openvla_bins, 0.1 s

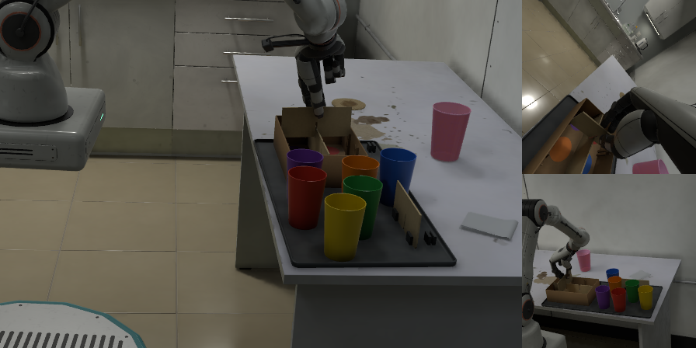R 125 -151 1933, 17 87 46, -10 -45 89, 13, tips 21 49 177, 34 83 178, 9 84 178, -14 59 84, -31 57 76. Camera 739, 6 -92 -39

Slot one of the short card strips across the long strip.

128 128 128 127 128 129 26 128 128 128 128 128 128 128 128 128 128 129 128 128 128 128
